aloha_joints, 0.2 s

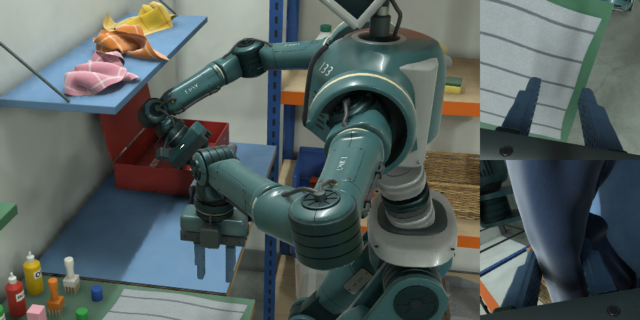R joints 79 25 -99 74 -60 106 -39, 376 -130 99, -74 -1 -67, 67 0 -74, 37. L joints 60 87 -71 139 -100 84 -37, 282 312 122, 1 0 -100, -100 0 -1, 40. Torso joints 384. Base. Camera 58 1268 799, 17 -89 -42, -98 -19 0
[1.039, 1.512, -1.241, 2.432, -1.751, 1.460, -0.643, 0.36, 1.381, 0.433, -1.729, 1.300, -1.041, 1.845, -0.683, 0.33, 0.384, 0.000, 0.000, 0.000]

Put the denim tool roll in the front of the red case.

[1.039, 1.512, -1.241, 2.432, -1.751, 1.460, -0.643, 0.36, 1.402, 0.502, -1.756, 1.334, -1.050, 1.851, -0.733, 0.24, 0.385, 0.000, 0.000, 0.000]
